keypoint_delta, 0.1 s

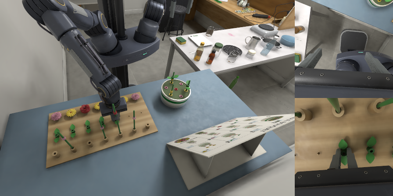R -120 609 374, 0 100 0, -94 0 -35, 14. L 192 281 839, 0 100 0, -81 0 -59, 110. Camera 632, 4 76 64, 100 -6 0

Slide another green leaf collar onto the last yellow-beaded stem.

R500496500487501495513501505 L500500500
